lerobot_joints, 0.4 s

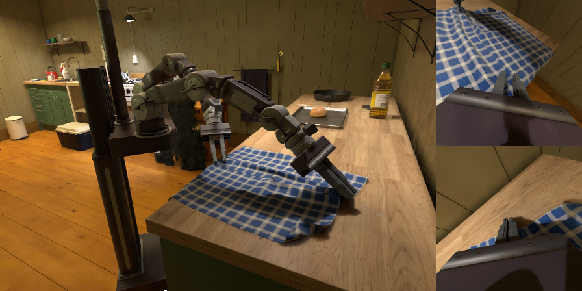R joints 52 66 49 -6 14 27, 498 -761 950, 46 -63 -63, -88 -39 -26, 2. L joints -58 56 80 93 32 -120, 269 -409 929, -12 -80 -59, -99 15 0, 20. Torso joints 639. Camera 52 -1214 1297, 24 90 -35, 96 -28 -5
{"right_j1.pos": 52.1, "right_j2.pos": 66.0, "right_j3.pos": 49.1, "right_j4.pos": -6.3, "right_j5.pos": 13.6, "right_j6.pos": 26.7, "right_grip.pos": 2, "left_j1.pos": -58.2, "left_j2.pos": 55.5, "left_j3.pos": 80.1, "left_j4.pos": 93.2, "left_j5.pos": 31.6, "left_j6.pos": -120.2, "left_grip.pos": 18, "t1.pos": 638.5}

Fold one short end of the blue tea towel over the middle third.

{"right_j1.pos": 53.0, "right_j2.pos": 66.4, "right_j3.pos": 49.0, "right_j4.pos": -5.0, "right_j5.pos": 12.4, "right_j6.pos": 41.5, "right_grip.pos": 4, "left_j1.pos": -58.2, "left_j2.pos": 55.8, "left_j3.pos": 79.8, "left_j4.pos": 92.9, "left_j5.pos": 31.5, "left_j6.pos": -119.9, "left_grip.pos": 18, "t1.pos": 638.4}
